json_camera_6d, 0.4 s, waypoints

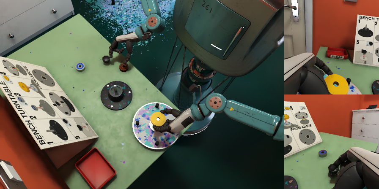R -107 -162 995, -33 86 38, -90 -41 15, 35, tips 15 12 124, 15 82 125, 6 44 74. L 66 97 852, -69 -4 73, 46 -80 39, 34, tips 15 -13 124, 15 -79 125, 7 -45 63. Base. Camera 899, 4 -41 -91
{"right": {"position": [-0.107, -0.162, 0.995], "rotation": [-0.282, 0.294, -0.913, -0.901, -0.409, 0.147], "gripper": 0.035, "thumb": [0.015, 0.012, 0.124], "index": [0.015, 0.082, 0.125], "middle": [0.006, 0.044, 0.074]}, "left": {"position": [0.066, 0.097, 0.852], "rotation": [-0.567, -0.595, -0.569, 0.456, -0.802, 0.385], "gripper": 0.034, "thumb": [0.015, -0.013, 0.124], "index": [0.015, -0.079, 0.125], "middle": [0.007, -0.045, 0.063]}, "base": [0.000, 0.000, 0.000]}

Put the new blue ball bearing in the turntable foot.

{"right": {"position": [-0.202, -0.167, 0.990], "rotation": [-0.375, 0.234, -0.897, -0.820, -0.535, 0.203], "gripper": 0.035, "thumb": [0.015, 0.013, 0.124], "index": [0.015, 0.081, 0.125], "middle": [0.006, 0.044, 0.074]}, "left": {"position": [0.065, 0.097, 0.852], "rotation": [-0.567, -0.595, -0.569, 0.456, -0.803, 0.385], "gripper": 0.019, "thumb": [0.016, -0.032, 0.121], "index": [0.016, -0.061, 0.122], "middle": [0.007, -0.045, 0.063]}, "base": [0.000, 0.000, 0.000]}
